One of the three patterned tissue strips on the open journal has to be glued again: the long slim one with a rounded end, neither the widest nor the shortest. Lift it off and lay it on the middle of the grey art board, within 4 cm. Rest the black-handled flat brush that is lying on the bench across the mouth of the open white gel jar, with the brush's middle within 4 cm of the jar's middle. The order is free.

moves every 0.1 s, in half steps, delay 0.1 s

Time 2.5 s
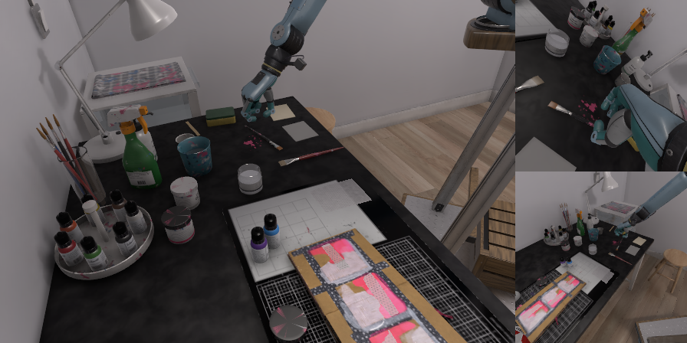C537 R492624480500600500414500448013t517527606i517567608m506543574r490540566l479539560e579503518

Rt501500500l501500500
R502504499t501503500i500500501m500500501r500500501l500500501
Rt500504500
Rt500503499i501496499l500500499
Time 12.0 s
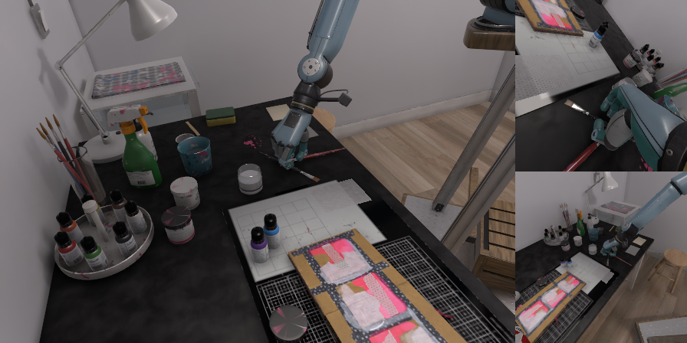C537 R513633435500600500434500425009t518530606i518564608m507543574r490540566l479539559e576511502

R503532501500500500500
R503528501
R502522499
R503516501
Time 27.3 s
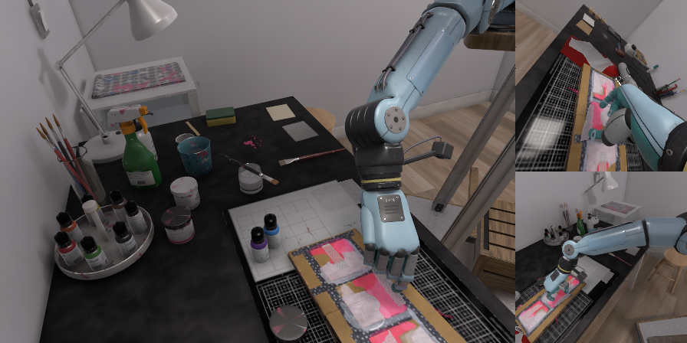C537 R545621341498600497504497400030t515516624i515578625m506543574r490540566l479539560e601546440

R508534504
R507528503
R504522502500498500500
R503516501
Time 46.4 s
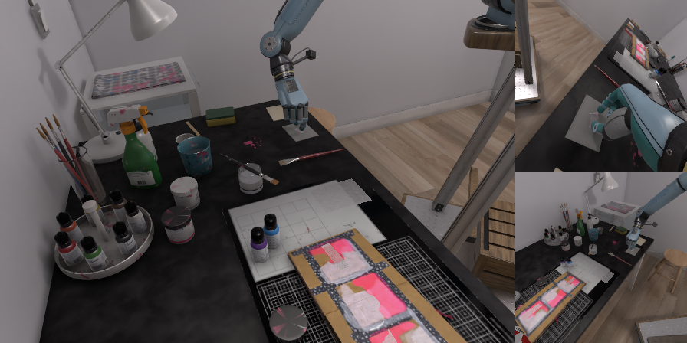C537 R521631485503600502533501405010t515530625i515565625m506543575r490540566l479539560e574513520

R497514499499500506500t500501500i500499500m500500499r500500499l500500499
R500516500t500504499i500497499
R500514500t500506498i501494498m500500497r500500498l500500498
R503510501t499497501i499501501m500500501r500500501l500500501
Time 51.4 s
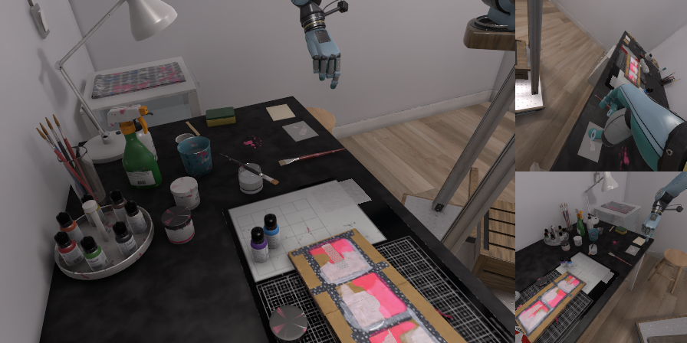C537 R542600490500600500532501405030t515515624i515578625m506543575r490540566l479540559e596480524

hold
hold
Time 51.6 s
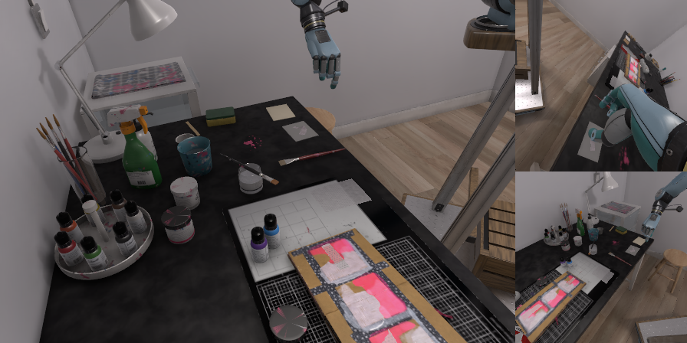C537 R542600490500600500532501405030t515515624i515578625m506543575r490540566l479540559e596480524

hold
hold
hold
hold
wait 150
done
